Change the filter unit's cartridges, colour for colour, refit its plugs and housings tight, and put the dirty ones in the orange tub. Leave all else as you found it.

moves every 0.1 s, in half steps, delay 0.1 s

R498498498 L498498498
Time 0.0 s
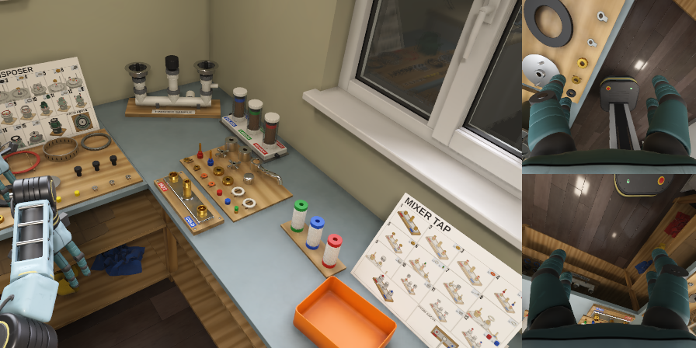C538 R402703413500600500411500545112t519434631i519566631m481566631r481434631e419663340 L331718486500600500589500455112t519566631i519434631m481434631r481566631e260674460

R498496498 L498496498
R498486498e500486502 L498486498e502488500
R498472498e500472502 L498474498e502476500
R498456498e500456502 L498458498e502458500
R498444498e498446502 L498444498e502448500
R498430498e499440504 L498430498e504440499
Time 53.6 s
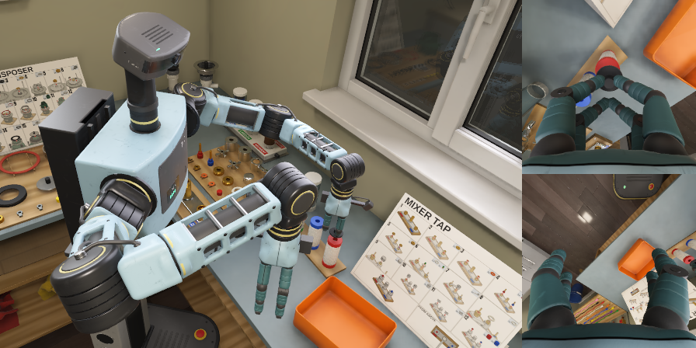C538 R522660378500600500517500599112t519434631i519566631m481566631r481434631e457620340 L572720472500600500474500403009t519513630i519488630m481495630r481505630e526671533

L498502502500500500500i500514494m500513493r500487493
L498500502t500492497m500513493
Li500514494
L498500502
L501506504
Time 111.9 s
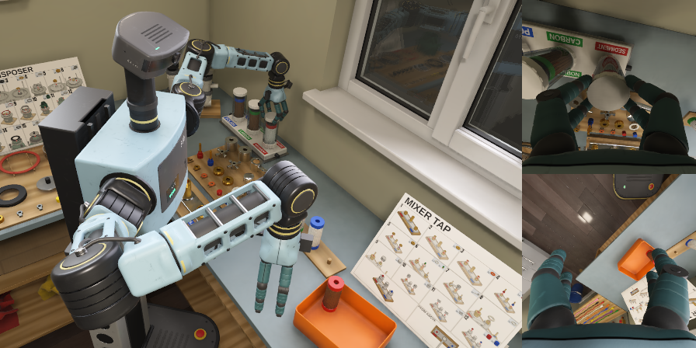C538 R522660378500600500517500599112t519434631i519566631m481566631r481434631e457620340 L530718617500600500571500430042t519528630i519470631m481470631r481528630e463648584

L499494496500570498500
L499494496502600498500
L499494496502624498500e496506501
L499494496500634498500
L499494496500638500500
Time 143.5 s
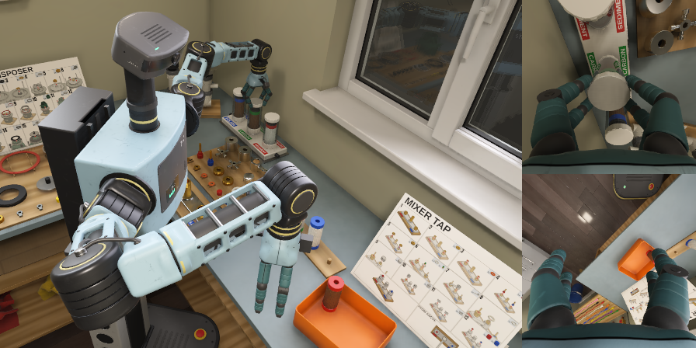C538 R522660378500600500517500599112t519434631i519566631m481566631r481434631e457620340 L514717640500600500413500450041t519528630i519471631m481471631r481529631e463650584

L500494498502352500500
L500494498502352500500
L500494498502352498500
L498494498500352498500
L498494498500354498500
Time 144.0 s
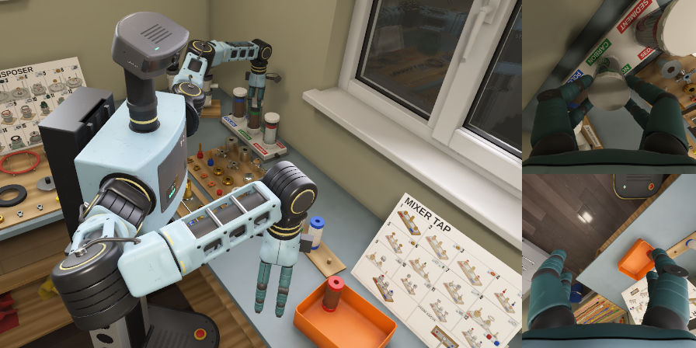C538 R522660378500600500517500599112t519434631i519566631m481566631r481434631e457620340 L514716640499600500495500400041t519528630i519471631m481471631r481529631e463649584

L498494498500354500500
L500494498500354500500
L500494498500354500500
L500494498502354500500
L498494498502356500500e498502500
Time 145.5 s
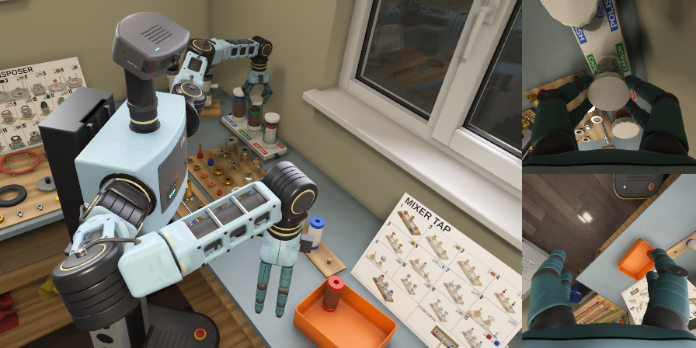C538 R522660378500600500517500599112t519434631i519566631m481566631r481434631e457620340 L514714640500600500596500527041t519528630i519471631m481471631r481529631e463647584

hold
hold
L497480496
L497462496
L498430498
L498404498
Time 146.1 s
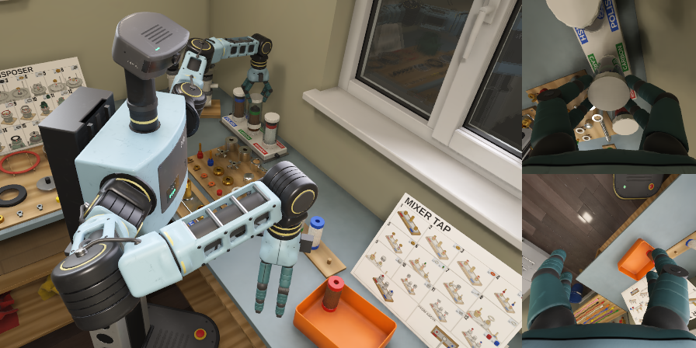C538 R522660378500600500517500599112t519434631i519566631m481566631r481434631e457620340 L514712640500600500596500527041t519528630i519471631m481471631r481529631e462647584

L498380498
L497364494
L497360482500504500500
L496368464500510500500
L494398430500522500500
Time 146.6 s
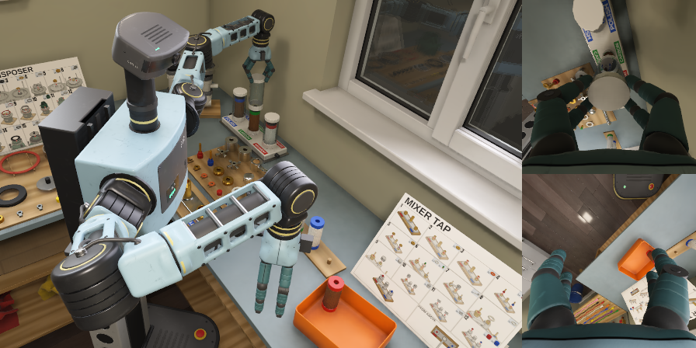C538 R522660378500600500517500599112t519434631i519566631m481566631r481434631e457620340 L514687639500600500597500526041t519528630i519471631m481471631r481529631e462644584

L491434396500534500500
L488466370500542500500e406468483
L487486354498546500500e407460477
L493496349498548500500e420452473
L503500349496550501500e443464477
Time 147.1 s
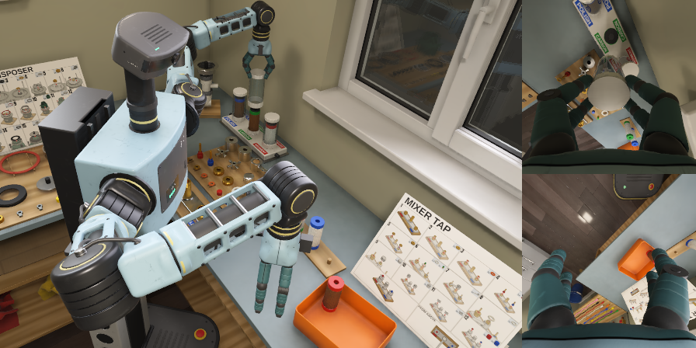C538 R522660378500600500517500599112t519434631i519566631m481566631r481434631e457620340 L513676619500600502600500502041t519528630i519471631m481471631r481529631e449638582

L516502353496550501500e467478485
L529500357496550501500
L542500365496550501500
L557500369496550501500
L570500377496550501500e563502516
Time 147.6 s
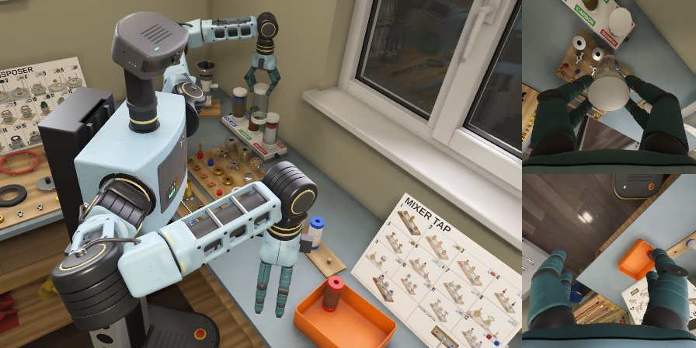C538 R522660378500600500517500599112t519434631i519566631m481566631r481434631e458620340 L518676591500600501595501469041t519528630i519471631m481471631r481529631e443634579

L583500380498550500500e586506518
L592500385498548500500
L596500386498548498500
L599500388496548499500
L599500390498548498500
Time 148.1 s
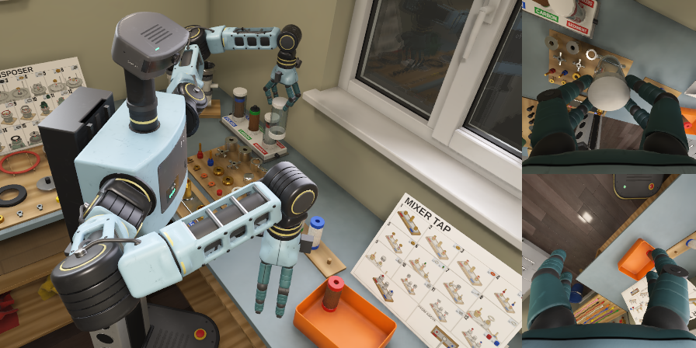C538 R522660378500600500517500599112t519434631i519566631m481566631r481434631e458620340 L535676569499600501580501440041t519528630i519471631m481471631r481529631e459637583

L597504392498548498500
Re500500500 L597510392498548498500e653590460
L594526395498546498500e634566451
L589544400500542498500e611548447
L573574415502536498500e578538456
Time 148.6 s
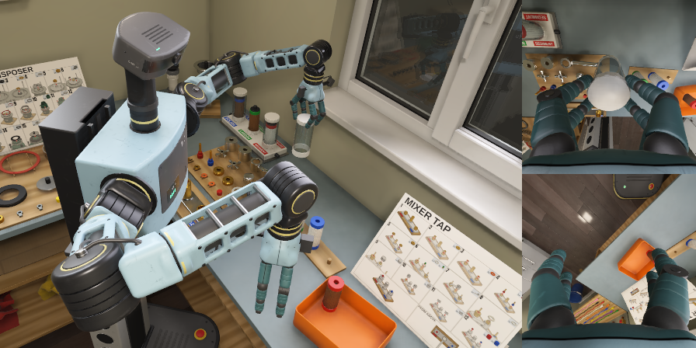C538 R523660378500600500517500599112t519434631i519566631m481566631r481434631e457620340 L555679548499600500557500418041t519528630i519471631m481471631r481529631e489654579

L556600434502528498500e549536467
L535624457500520498500e518534485
L518636477e499530496
L507644491
L500642498
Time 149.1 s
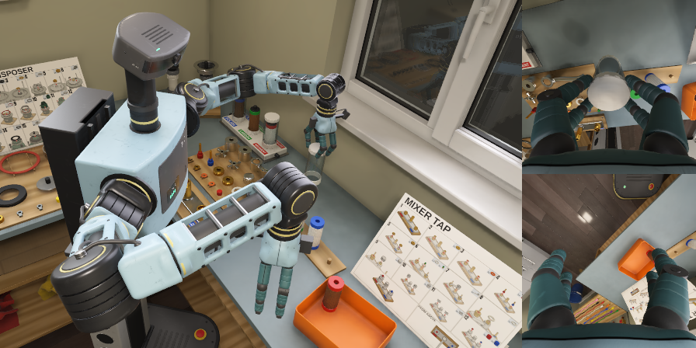C538 R522660378500600500517500599112t519434631i519566631m481566631r481434631e457620340 L564697538499600500543501410041t519528630i519471631m481471631r481529631e499661573

L498630500
L496610501
L496582503
L494558503
L496538501
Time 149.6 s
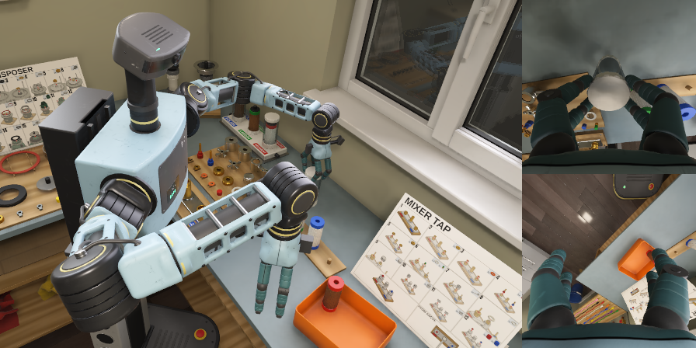C538 R522660378500600500517500599112t519434631i519566631m481566631r481434631e457620340 L565722537500600500542500409041t519528630i519471631m481471631r481529631e497666573

L496526501
L496516501
hold
L498502500
hold
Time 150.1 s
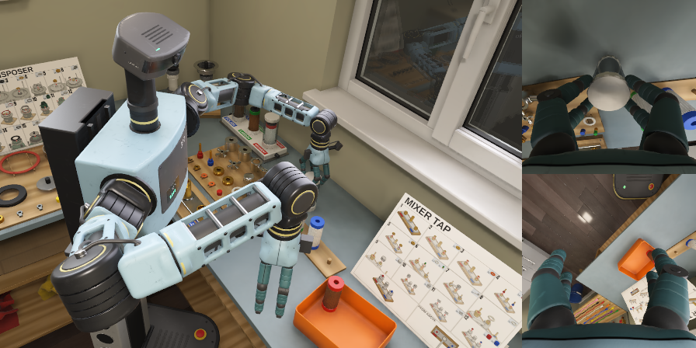C538 R522660378500600500517500599112t519434631i519566631m481566631r481434631e457620340 L565727537500600500542500409041t519528630i519471631m481471631r481529631e497668573

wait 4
L496500501
hold
hold
L498500500
hold
hold
Lt500490497i501518495m501518495r501482495
L498498500t500499500i500501500m500501500r500499500
L498496500t500502500i500498500m500498500r500502500
L498492500t500504500i500496500m500496500r500504500
L498478500t500509500i500492500m500491500r500509500
L496460501t499510500i500491500m500490500r500510500
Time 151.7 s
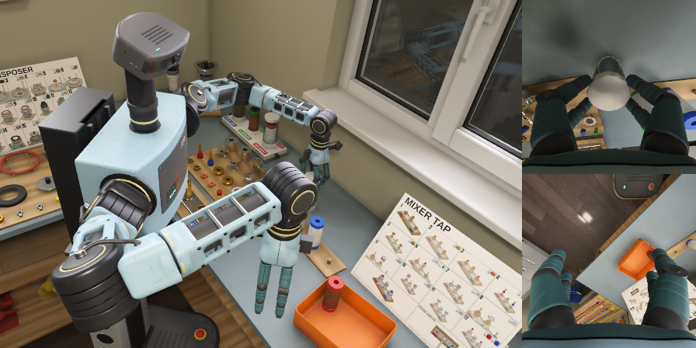C538 R522660378500600500517500599112t519434631i519566631m481566631r481434631e457620340 L565727537500600500542500409047t519531630i519468631m481468631r481531631e497667573

L491432508t499507500i500493500m500494500r500507500
L483412517t499502500i500497500m500498500r500502500
L463414545
L441430573t500493500i500506500m500506500r500494500
L423456596t500487500i500512500m500512500r500488500
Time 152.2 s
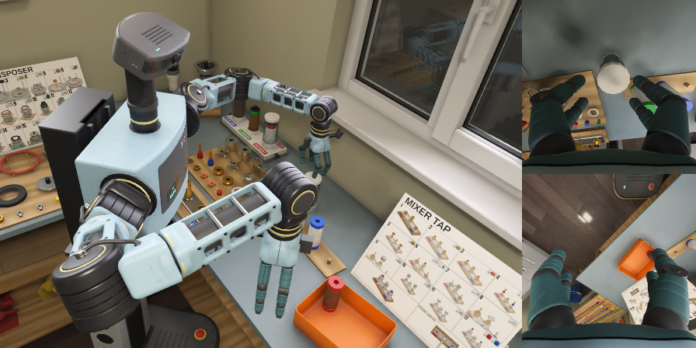C538 R522660378500600500517500599112t519434631i519566631m481566631r481434631e457620340 L563716539501600500542500409063t519540630i519461631m481460631r481539631e494663575

L411476608500498502500i500512500m500512500r500488500
L408490613t500488500i500512500m500512500r500488500
L406496615t500489500i500512500m500512500r500488500
L406498615500498502500t500490500i500511500m500511500r500489500
L406498615t500495499i500509498m500509498r500491498
